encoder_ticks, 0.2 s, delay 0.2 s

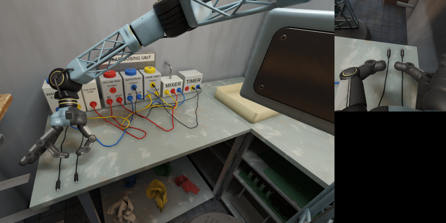R joints 8 103 61 66 135 -69 143, 599 370 863, -61 28 -74, 27 95 14, 19, tips 0 -22 158, 30 125 156, 0 20 160, -30 122 159. Torso joints 801. Camera 119 391 1332, 59 -58 -56, -67 -74 7
2141,3215,2737,2802,3588,1260,3673,19,0,-22,158,30,125,156,0,20,160,-30,122,159,801

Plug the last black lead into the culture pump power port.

2144,3215,2733,2813,3583,1276,3680,18,0,-22,158,30,126,156,0,20,160,-30,126,155,801
